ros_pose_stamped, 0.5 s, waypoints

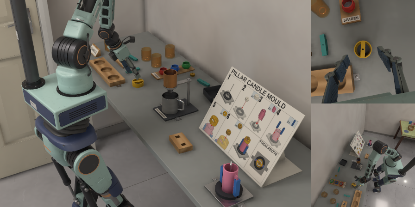R 473 241 83, 43 -6 -90, -11 -99 1, 78. Base. Camera -647 -1302 1078, 54 66 -53, 77 -64 -2
pose: {position: {x: 0.4734, y: 0.2412, z: 0.0832}, orientation: {x: 0.973, y: -0.055, z: 0.223, w: 0.016}}
gripper: {position: 0.0784}
base: {forward: 0.0000, left: 0.0000, turn_left: 0.000}

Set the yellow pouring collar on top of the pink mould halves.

pose: {position: {x: 0.4777, y: 0.2405, z: 0.0710}, orientation: {x: 0.972, y: -0.042, z: 0.229, w: 0.016}}
base: {forward: -0.0004, left: 0.0000, turn_left: 0.000}
